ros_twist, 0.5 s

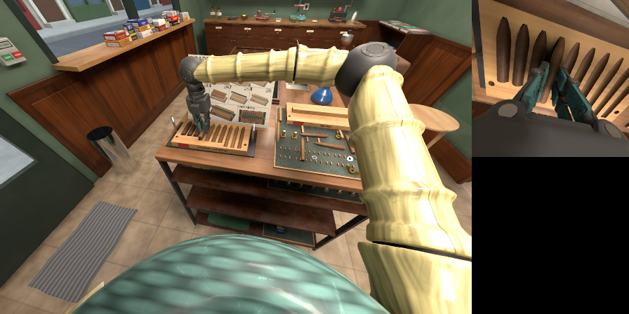R 674 227 62, 0 -1 -100, -4 -100 1, 17. Camera 128 10 493, 66 9 -74, 13 -99 0

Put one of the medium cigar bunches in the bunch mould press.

twist: {linear: {x: 0.000, y: -0.002, z: -0.010}, angular: {x: 0.01, y: 0.00, z: 0.00}}
gripper: {position: 0.032}
